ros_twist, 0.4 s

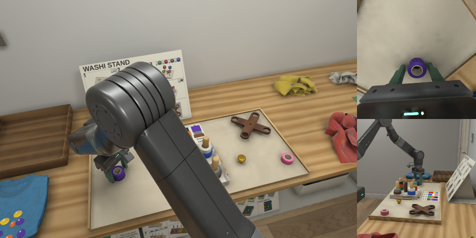R 554 282 37, 0 0 -100, -70 71 0, 60. Base. Camera 19 176 741, 72 -16 -68, -25 -97 -3

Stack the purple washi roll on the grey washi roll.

twist: {linear: {x: 0.001, y: 0.000, z: 0.000}, angular: {x: 0.00, y: 0.01, z: 0.00}}
gripper: {position: 0.038}
cmd_vel: {linear: {x: 0.000, y: 0.000}, angular: {z: 0.000}}
